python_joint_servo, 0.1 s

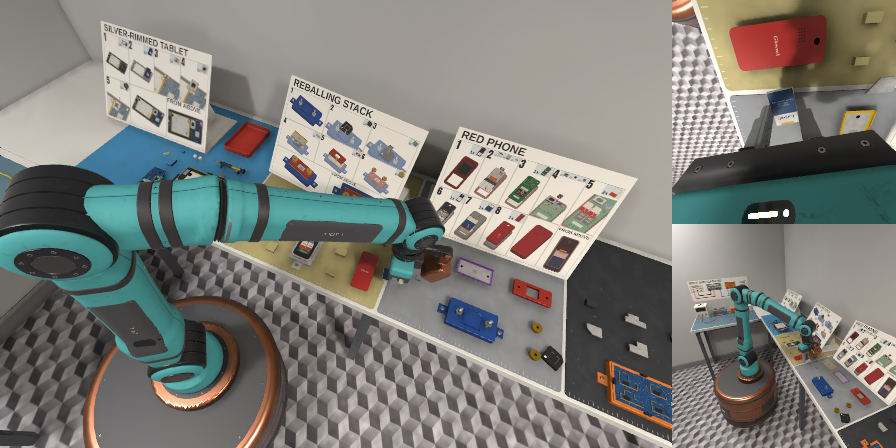R joints 40 1 110 0 69 28, 509 -378 48, 0 0 -100, 93 37 0, 33. Camera 108 -433 780, 49 29 -82, 58 -81 6
arm.servo_j([0.699, 0.018, 1.925, -0.003, 1.196, 0.490])
arm.gripper.move(0.033)

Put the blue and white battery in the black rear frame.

arm.servo_j([0.628, -0.065, 2.010, -0.003, 1.194, 0.177])
arm.gripper.move(0.028)
